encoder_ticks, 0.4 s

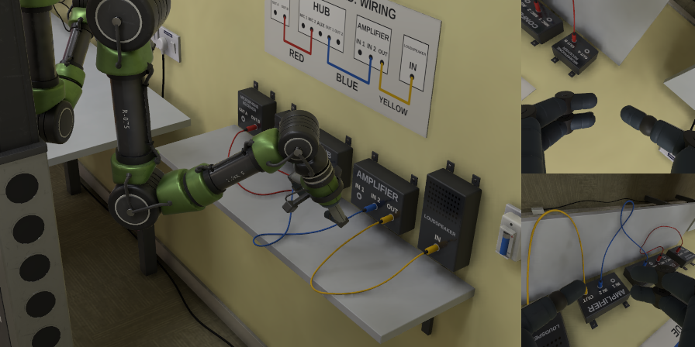R joints 45 -7 131 10 -100 -127, 391 -375 203, 38 52 -77, -19 86 48, 45, tips 0 -32 129, 12 31 131, -12 30 131. L joints 41 -12 142 0 -97 -92, 413 392 256, 72 -22 -66, -23 82 -53, 24, tips 0 22 129, 12 -20 131, -12 -20 131. Torso joints 682. Base. Camera -494 -1432 1070, 50 71 -50, 82 -57 1
2555,1970,3539,2167,913,606,45,0,-32,129,12,31,131,-12,30,131,2515,1915,3661,2045,940,1005,24,0,22,129,12,-20,131,-12,-20,131,682,0,0,2048

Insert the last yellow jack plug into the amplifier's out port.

2558,1972,3539,2168,909,603,45,0,-32,129,12,31,131,-12,30,131,2515,1915,3661,2045,940,1005,24,0,21,129,12,-20,131,-12,-20,130,682,0,0,2048
